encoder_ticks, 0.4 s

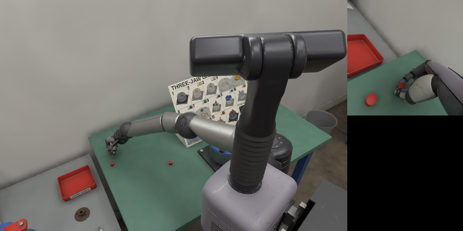R joints 83 1 51 32 -69 -25 37, 694 16 870, 0 25 -97, 100 3 0, 3, tips 13 28 104, 14 51 106, 5 37 57, -8 34 51. Torso joints 834. Base. Camera -88 305 1721, 58 -50 -64, -69 -72 -5
2988,2059,2632,2415,1259,1765,2474,3,13,28,104,14,51,106,5,37,57,-8,34,51,834,0,0,2048

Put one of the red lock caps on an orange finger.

3040,2078,2608,2479,1251,1762,2520,0,14,34,103,14,45,104,5,37,55,-8,35,49,834,0,0,2048
